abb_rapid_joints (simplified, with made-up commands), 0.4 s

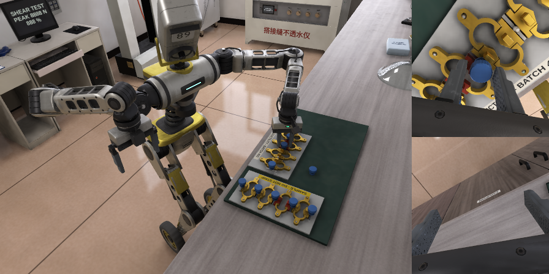R joints 13 115 13 117 -56 100 -150, 292 -362 298, 0 0 -100, 0 100 0, 110. L joints 85 53 -93 112 -95 85 15, 407 210 60, -1 0 -100, -71 -71 0, 35. Torso joints 361. Base. Camera 934 -608 881, -61 48 -63, 66 74 -8
T_ROB_R: MoveAbsJ [12.5,115.2,12.7,117.3,-55.8,99.9,-149.6], v10, fine, tool0;
T_ROB_R: g_MoveTo 110.0;
T_ROB_L: MoveAbsJ [85.1,52.5,-92.8,111.9,-95.1,85.2,14.5], v10, fine, tool0;
T_ROB_L: g_MoveTo 35.1;
Set_torso [360.6];
Set_base [0.0,0.0,0.0];

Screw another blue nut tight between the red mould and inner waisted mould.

T_ROB_R: MoveAbsJ [12.6,115.0,12.6,117.4,-55.9,99.8,-149.5], v10, fine, tool0;
T_ROB_L: MoveAbsJ [83.3,52.7,-90.8,112.1,-96.0,85.9,69.4], v20, fine, tool0;
